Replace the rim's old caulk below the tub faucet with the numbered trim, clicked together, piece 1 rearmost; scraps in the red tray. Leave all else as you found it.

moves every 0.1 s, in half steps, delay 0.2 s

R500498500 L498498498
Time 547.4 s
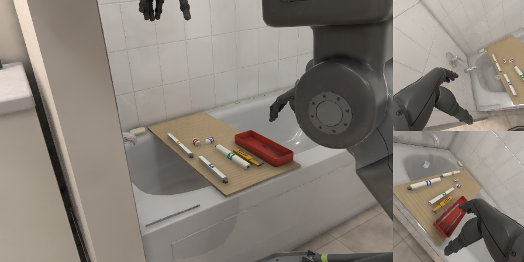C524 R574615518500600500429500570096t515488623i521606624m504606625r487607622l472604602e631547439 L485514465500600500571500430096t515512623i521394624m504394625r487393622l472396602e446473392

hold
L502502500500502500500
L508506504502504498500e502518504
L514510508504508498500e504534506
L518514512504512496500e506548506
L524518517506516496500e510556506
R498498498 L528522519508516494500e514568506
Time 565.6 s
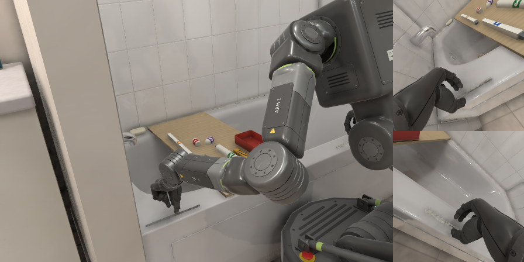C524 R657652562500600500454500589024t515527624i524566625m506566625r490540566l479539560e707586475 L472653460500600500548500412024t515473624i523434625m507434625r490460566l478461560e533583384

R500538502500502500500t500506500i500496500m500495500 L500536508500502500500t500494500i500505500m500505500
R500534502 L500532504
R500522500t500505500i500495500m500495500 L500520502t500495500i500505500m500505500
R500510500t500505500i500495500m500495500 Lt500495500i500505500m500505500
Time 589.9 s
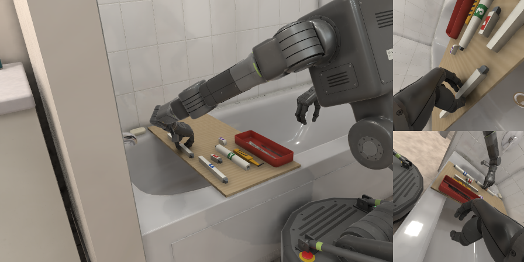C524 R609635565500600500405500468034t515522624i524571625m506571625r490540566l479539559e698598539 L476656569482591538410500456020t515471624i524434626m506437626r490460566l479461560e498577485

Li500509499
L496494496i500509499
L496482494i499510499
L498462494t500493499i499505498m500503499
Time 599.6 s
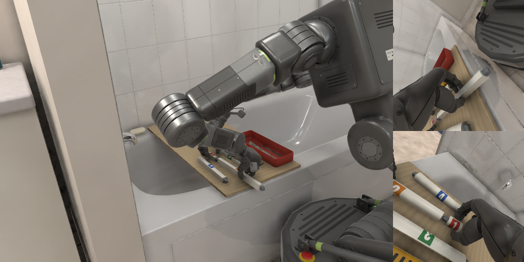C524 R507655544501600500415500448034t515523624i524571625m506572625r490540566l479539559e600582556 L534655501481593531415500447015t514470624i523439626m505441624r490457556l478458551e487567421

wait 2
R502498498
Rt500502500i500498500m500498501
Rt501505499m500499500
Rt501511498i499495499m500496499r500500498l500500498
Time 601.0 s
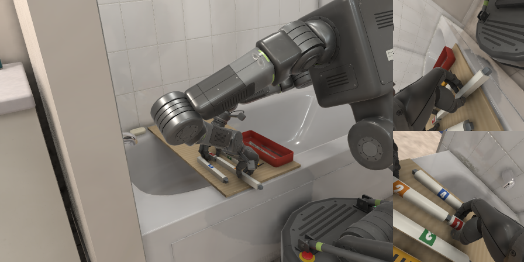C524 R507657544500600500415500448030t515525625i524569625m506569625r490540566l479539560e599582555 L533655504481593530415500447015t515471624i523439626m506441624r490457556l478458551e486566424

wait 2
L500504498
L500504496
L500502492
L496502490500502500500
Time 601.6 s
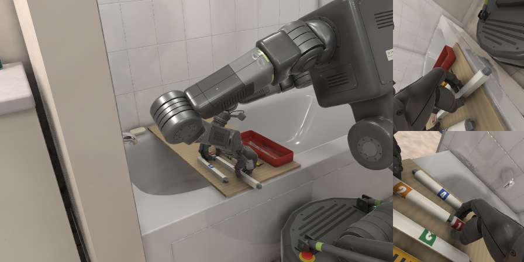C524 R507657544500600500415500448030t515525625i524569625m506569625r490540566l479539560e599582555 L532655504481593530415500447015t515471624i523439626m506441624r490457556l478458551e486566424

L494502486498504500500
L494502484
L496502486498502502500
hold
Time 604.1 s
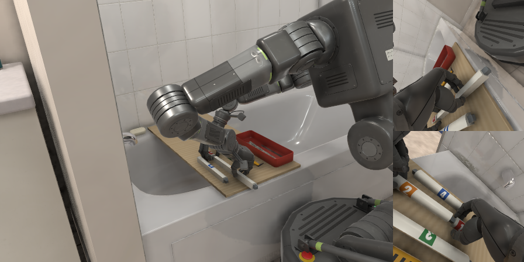C524 R507657544500600500415500448030t515525625i524569625m506569625r490540566l479539560e599582555 L529655504483593532413500451015t514470624i524439626m506440625r490457556l478458551e484562426

hold
hold
L502500496
L502500498
L502500500
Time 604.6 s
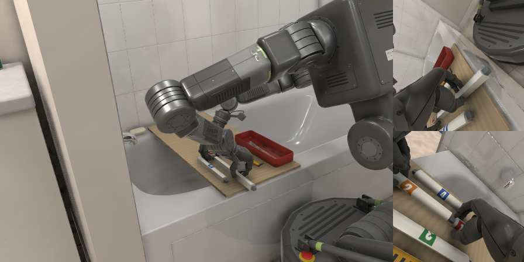C524 R507657544500600500415500448030t515525625i524569625m506569625r490540566l479539560e599582555 L528655503483593532412501453015t514470624i524439626m506440625r490457556l478458551e483560427

L500500504
L496500510
L492500518
L492500520
L492500518
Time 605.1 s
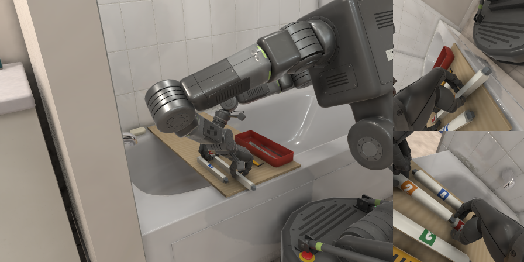C524 R507657544500600500415500448030t515525625i524569625m506569625r490540566l479539560e599582555 L528655504483593532412500453015t515470624i524439626m506440625r490457556l478458551e483560428

hold
L498500506
hold
hold
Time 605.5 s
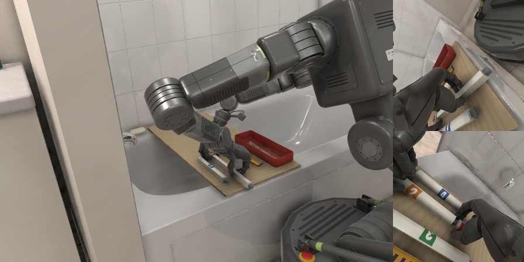C524 R507657544500600500415500448030t515525625i524569625m506569625r490540566l479539560e599582555 L527655506483593532412500453015t515470624i524439626m506440625r490457556l478458551e482560430

R502488500t500498500i500502500m500502500 L502500500
R502478500 L502500498
R502462502 L504500496500502502500
R500454502500502500500 L504500494
R494458516500510500500 L502502490498504500500t503481494i498511496m500506497e494488514
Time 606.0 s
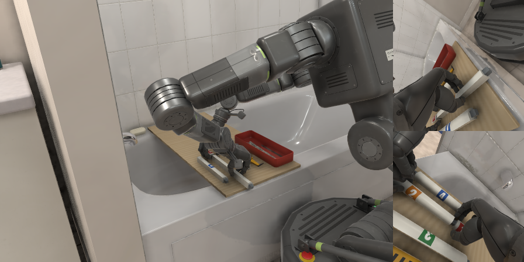C524 R507654544500600500415500448033t515523624i524571625m506571625r490540566l479539560e600582556 L527655506483593532412500453015t515470624i524439626m506440625r490457556l478458551e482560430

R487470528500518500500 L498502486498506500500e490478520
R487484530500518500500 L494502486498506500500
R492492522500512502500 L496502488498506500500
L498502492
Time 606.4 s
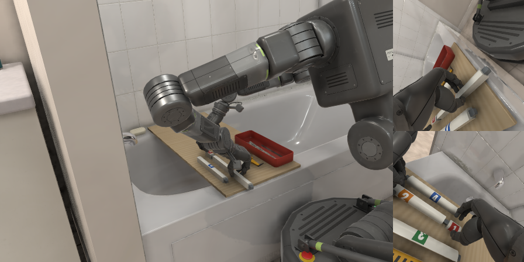C524 R506648547501600500411500454033t515523624i524571625m506571625r490540566l479539560e600579559 L527655505484593533410500456015t515470624i524439626m506440624r490457556l478458551e481558432

R502498504500502500500
L500502496
hold
hold
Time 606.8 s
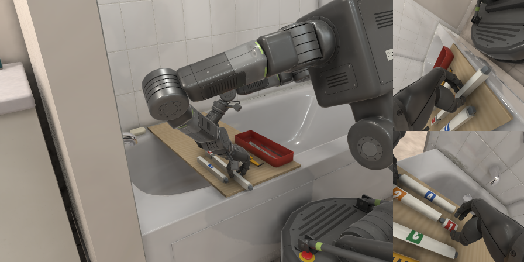C524 R505648549500600500409500457033t515523624i524571625m506571625r490540566l479539560e600578559 L526655504485593533410501457015t515470624i524438626m506440624r490457556l478458551e480555434

hold
Le508516482
Le513526470
Le515530464
Le515526470
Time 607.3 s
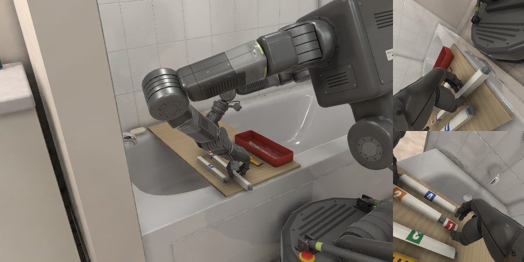C524 R505648549500600500410500457033t515523624i524571625m506571625r490540566l479539560e600578559 L526655504485593533410501457015t515470624i524438626m506440624r490457556l478458551e480556433

Le515526470
Le517526472
Le517528472
Le519528472
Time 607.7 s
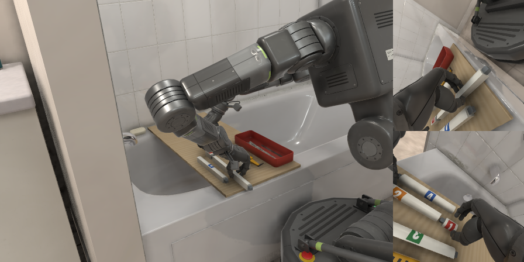C524 R505648549500600500410500457033t515523624i524571625m506571625r490540566l479539560e600578559 L526655504485593533410500457015t515470624i524438626m506440624r490457556l478458551e483561427

L502502496e519528474
Le521528474
Le523528474
Le525530475
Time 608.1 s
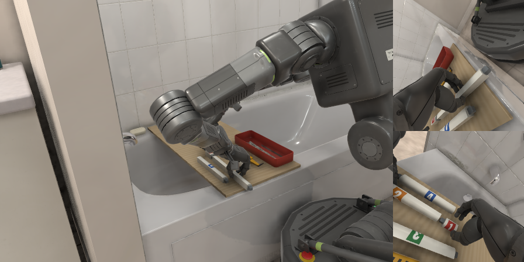C524 R505648549500600500410500457033t515523624i524571625m506571625r490540566l479539560e600578559 L526655504485593533410500457015t515470624i524438626m506440624r490457556l478458551e487565421

Le525532475
Le529534475
Le531536475
Le535536475
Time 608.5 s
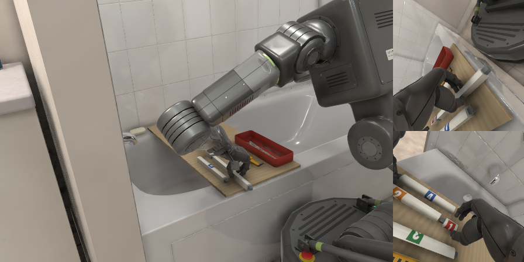C524 R505648549500600500410500457033t515523624i524571625m506571625r490540566l479539560e600578559 L526655504485593533410500457015t515470624i524438626m506440624r490457556l478458551e491571417

Le539540477
Le543542475
Le540540479
hold
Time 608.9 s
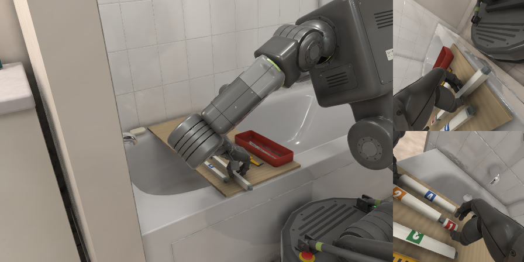C524 R505648549500600500410500457033t515523624i524571625m506571625r490540566l479539560e600578559 L526655504485593533410500457015t515470624i524439626m506440624r490457556l478458551e497577412

hold
hold
Lt501485496i498510497m500505499
L502500496500500502500t500494499i499504499m500502500
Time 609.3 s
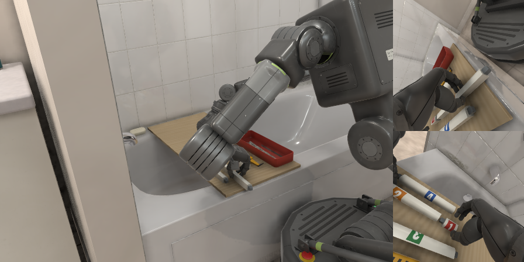C524 R505648549500600500410500457033t515523624i524571625m506571625r490540566l479539560e600578559 L526655504485593533410500457015t515470624i524439626m506440624r490457556l478458551e502582409

Lt500501500i500499500m500499500
L500498498498500500500i500499500
L500500500490500496500t500501500i500498500m500497500
L498500504482500492500t500501500i500498500m500497500
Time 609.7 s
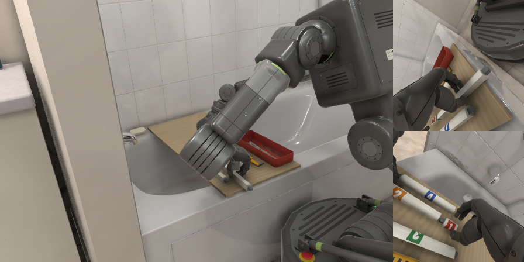C524 R505648549500600500410500457033t515523624i524571625m506571625r490540566l479539560e600578559 L526655504484593533410500457018t515472624i524437626m506440624r490457556l478458551e502582409

L496502508474500487500t500505499i500494499m500494500r500501501l500500501
L494502510468500485500t500506500i500493500m500493501r500502504l501502503
L494502512466500483500t500503500i499493499r500501503l501503504
L496502510466500485500t500497501i499503500m500501501r500502509l501502507
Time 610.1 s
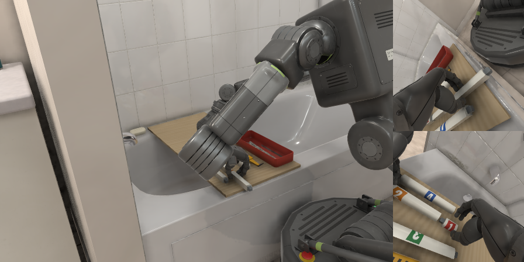C524 R505648549500600500410500457033t515523624i524571625m506571625r490540566l479539560e600578559 L525656504490597521410500457025t515475624i524434626m506435624r490458556l478458552e501584413

L496502508474500489500t500494500i500505500m500504500
L498500504484500494500t500494500i500504500l500500504
Lt500494500i500506500m500505500
Li500506499
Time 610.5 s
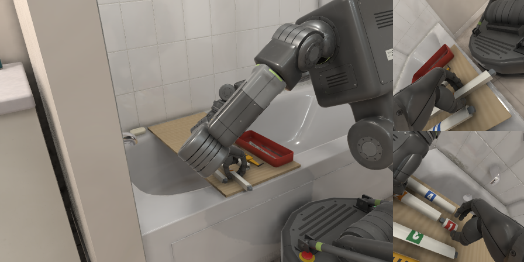C524 R505648549500600500410500457033t515523624i524571625m506571625r490540566l479539560e600578559 L525657505499600502410500457023t515473624i524433626m506434625r490460565l479461559e500588422

Lt500501500i500506500m500499500
L500500500t500496499i500502499m500501499
L500500500500500500500t501489497i499505498m500505498r500499498l500500498
L500500500498500500500t502481494i498508497m500508497r500500497l501500497
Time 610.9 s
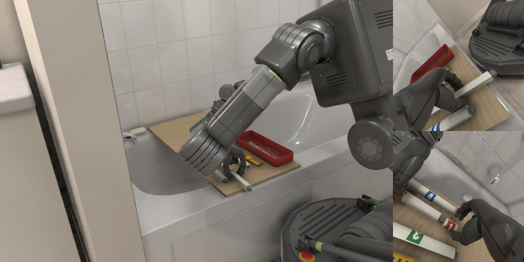C524 R505648549500600500410500457033t515523624i524571625m506571625r490540566l479539560e600578559 L525657505500600500410500457020t515472625i524437626m506436625r490460566l479461560e500589424

L502498500494500498500t502480493i498509497m500508497r500500497
L504496500492500496500r500500497l501499497
L506496500492500496500t502481494r500500497
L504494500494500496500t502482494m499508497r500500497l500500498
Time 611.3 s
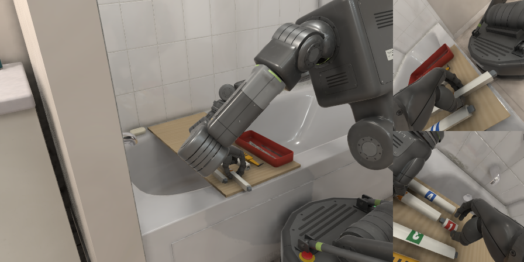C524 R505648549500600500410500457033t515523624i524571625m506571625r490540566l479539560e600578559 L525657505500600498410499457017t515469624i524437625m507437625r490460564l479461557e500589424

L504496500496500498500r500500497l500500498
hold
Lr500499497l500499498
hold
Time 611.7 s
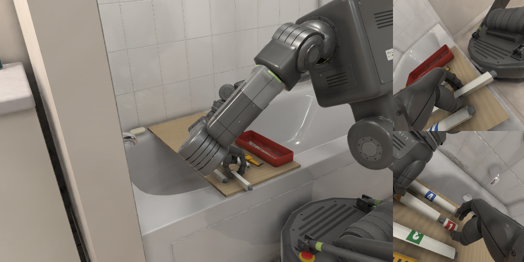C524 R505648549500600500410500457033t515523624i524571625m506571625r490540566l479539560e600578559 L525656505503600494410500457016t515469624i524437625m506437625r490460560l479460554e500589426

hold
Lr499499499l500499499
hold
L502498500
Lr500499499l500499499
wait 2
R502506498t500503499m500499499 L502496500
R502518498t501509499i500497500m500496499r500500499l500500499 L504496502
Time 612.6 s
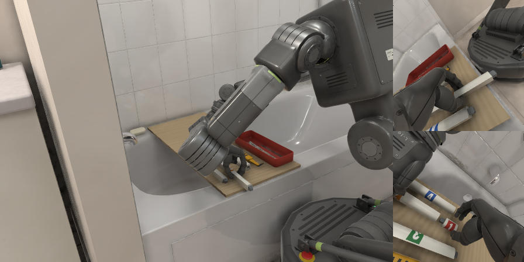C524 R505648549500600500410500457033t515523624i524571625m506571625r490540566l479539560e600578559 L525657505503600494410500457016t515469624i523437625m506437625r490458556l478458551e500590426

R502536498t500502500i499500500m500499500r499500500l501500500 L502498506
R502544500t501507499i500497500m500497500r500500498l500500499 L498498512
R502536500t500496500i500499500m500501500r500500501l500500501 L492498518
R502520500m500501500 L490496522
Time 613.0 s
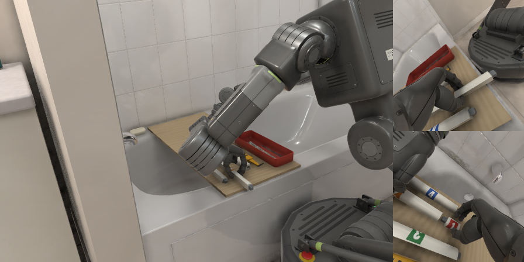C524 R505653549500600500410500457027t515528624i523570625m506569625r490540566l479539559e599580557 L525656506503600494410500457016t515469624i523437625m506437625r490458556l478458551e500590427

Rt499495501r500500501 L492496520
R502500498 L494498516
L498498508
hold
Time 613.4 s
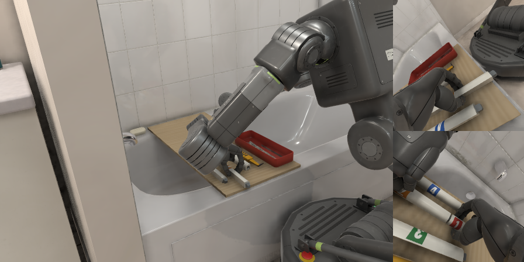C524 R505657549500600500410500457029t515525624i524569625m506569625r490540566l479539560e597582553 L524656509503600494410500457016t515469624i523437625m506437625r490458556l478458551e500591430

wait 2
R502496500500498500500t500506500i500496500m500496500 Lt503469487i498515494m499514493r500500501l501501501
Lt506454474i496524490m499522488
Rt500506500i500496500m500496500 Lt507451469i496527488m499525486r500499500
Rt500505500i500496500m500496500
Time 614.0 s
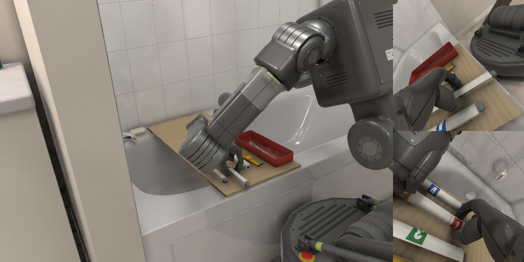C524 R505657549500600500410500457028t515525625i524568625m506569625r490540566l479539560e597582553 L523656510503600494410500457016t515469624i524437625m506437624r490458556l478458551e500591431

Rt500502500i500501500m500496500 Li501528487l500500499
Rt500500499i500501500m500498500
R506498496t502521493i499490497m500492497r500500498l500500498 L500498504r500500499
R506498490t505540480i497479492m499483491r500500497 L498498508
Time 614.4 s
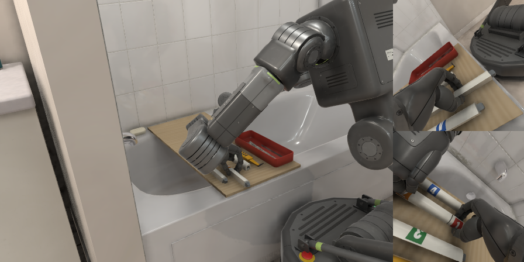C524 R504657549501600500410500457020t515530625i524565625m506564625r490540566l479539560e597581553 L523656510503600494410500457015t515467624i523437625m506437624r490457557l478459552e500591431

R510496484t508551468i496473488m499475486r500500497l501500497 L496496514
R510496478r500500497l501501497 L492496520
R513498474m500475486r500500497 L489494524
R511498470t512548469r500500497l501500498 L485494526
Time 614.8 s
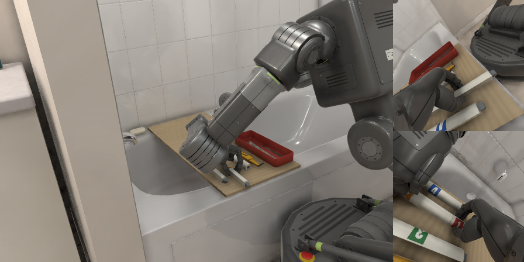C524 R505657549500600500410500457016t513533624i523563625m505564625r490540564l479539558e598582554 L523657511503600493410500457015t516467624i524437625m506437624r490457556l478459551e500592432

R511498468t511548468r500500497l500500498 L485494524t506452469m498525487
L485494524
Rr500501497l500500498
R507500474 L488494520
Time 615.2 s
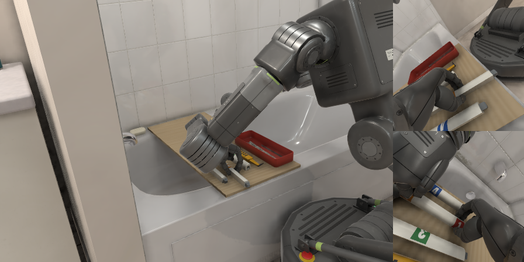C524 R506656548500600502409500458015t511534623i523563625m504564625r490540560l479540555e600582556 L523657512504600492409500458014t518467624i525437625m507437624r490457556l478459551e500592434

R502500482l500501498 L492494510
R498498490r499501498 L496494502
R498498498 L500494494
R498498502 L502494492
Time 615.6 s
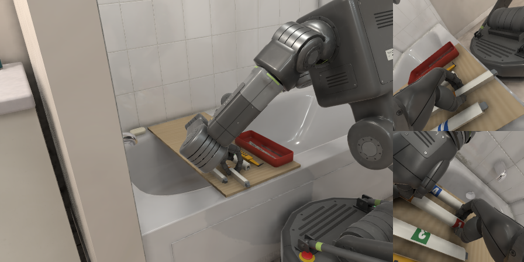C524 R506657548500600501409500458015t510534623i523563625m504564625r491541558l479540553e600582555 L523657512504600492409500459014t519467624i525437626m508437624r490457556l478459551e500592434

R500498504r500502499l500501499 L502496494
hold
L502498496
R502496502
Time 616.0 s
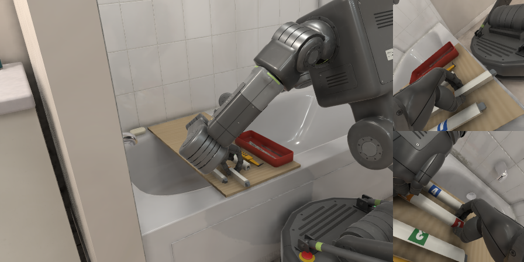C524 R505657548500600500410500457015t512533623i524563625m505564625r490541556l478541552e598582553 L523656511503600494410500457014t517467624i524437625m507437625r490457556l478459551e500592432

hold
hold
Rt504528488i497486495m500487494 Lt506457475i496524490m498522489l500499500
R500494504t500499500i500499500m500499500 Lt505463481i496520492m498518491
Ri500501500m500501500 Lt504470487i496517494m500515494
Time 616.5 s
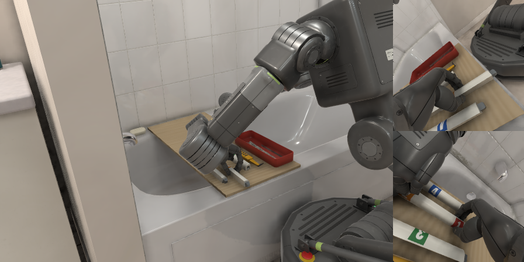C524 R505657548501600500410500457015t513533623i524563625m505564625r490543556l478542551e598582553 L523656511503600494410500457015t516467624i524437625m507437625r490457556l478459551e500591432

R502492502t500499500i500501500m500501500 Lt505473489i497515495m502513495
R502490500t500500499i500502500m500502500 Lt505476490i499514495m500512495
R502482500t500499500i500502500m500502500 Lt504477492i499513496m500511495
R502460500t500490500i500509500m500509500r500498504l501498502e507482526 Lt503479493i498512496
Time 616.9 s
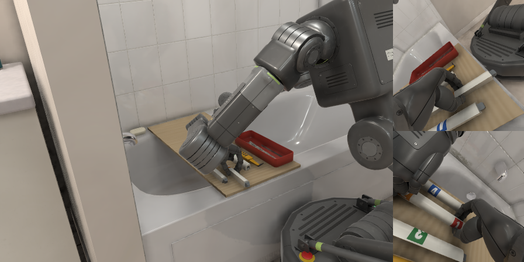C524 R505656549501600500410500457020t513530624i524565625m505566625r490543556l478542551e598582553 L523656511503600494410500457016t516468624i524437626m506437625r490457556l478458551e500591431

R506436500t501491501i500508500m501508500l500499503e517472544 Lt503480493i498511496m500510496
R520420498t501494500i499504500m501504500r500498507l501498506 L502494500m499509496
R544420497t501499500i499499500m501499500l500500504 L500492504t503480493i498510497
R582444498t501500500r500500504l500500502 L494488516t503481494m499508497
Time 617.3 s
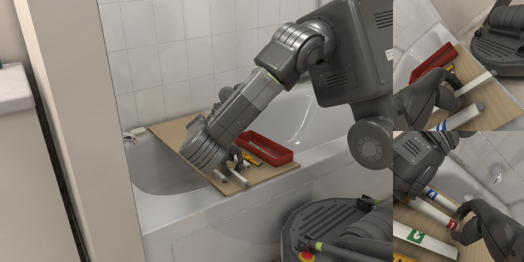C524 R505648549500600500410500457036t514522624i524573625m505574625r490541559l478541553e599579558 L523656511503600494410500457016t517469624i524437625m507437625r490457556l478458551e500592431

R614468496m500498500r500500502l500500502 L487486532
R644488495500502500500r500500502 L477488560
R658494493r500500502e643502561 L466492583
R666500492498508500500l500500501e651500547 L458496603
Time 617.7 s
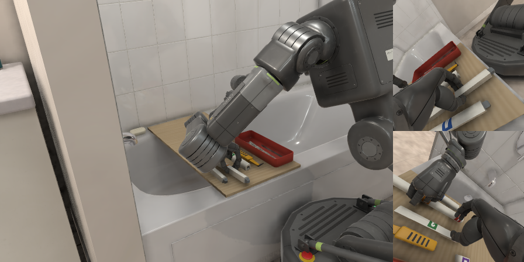C524 R521639549500600500410500457035t515522624i523572625m506572625r490541564l478540557e614576572 L521655514503600494410500457016t518468624i523436626m506437625r490457556l478458551e499592434

R664500492498514500500 L456498607
R658500491498522498500 L460502597
R646498493500524498500l501499501 L468506577t500486496i499508498m500506498
R618498495500522498500 L481508548t500495499i500503499m500502499
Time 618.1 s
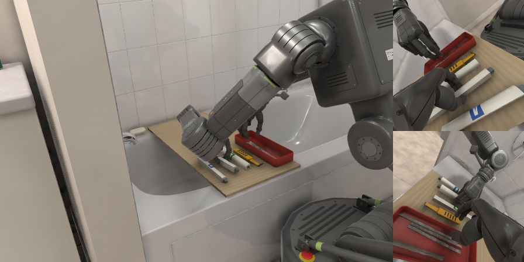C524 R551639547499600500407499463035t515522624i523572625m506571625r490541566l478540559e642576582 L513655533503600494410500457016t518468624i523436626m506438625r490457556l478458551e500594452

R584500496500516500500 L491506524t500501500i500499500m500499500
R546500497 Lt500501500
R520500498500504498500 Lt500501500i500498500m500498500
L500496500t500502500i500498500m500497500
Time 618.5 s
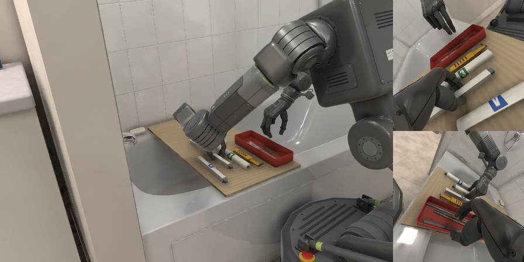C524 R572639546500600500403500476034t515522624i523572625m506571625r490541566l479539560e666577580 L510656542503600493410500457019t518470625i524435626m506436625r490457556l478458551e502593465

L500494500t500506500i500495500m500494500r500501501l500501501
L500490500t498507500i500495500m500494500r500501502l501503503
L500482498r500502506l501503504
L500466498500498500500r500501504l501501505
